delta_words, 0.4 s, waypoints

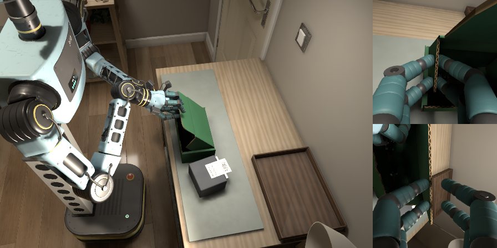R -15 826 652, 79 59 14, 58 -81 10, 16, tips 19 -16 131, 19 16 131, -19 17 131, -19 -16 131. L 5 947 765, 87 49 5, 13 -13 -98, 0, tips 19 7 131, 19 -6 130, -19 -8 130, -19 5 130. Base. Camera 1086, 1 82 58, 100 -2 0

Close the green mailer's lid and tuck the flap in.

R right 4 down 4 tipaway 0 close 8t500503500i500495500m500495500r500506500 L right 0 tipaway 0t500485492i500519490m500519489r500482490 B500500500
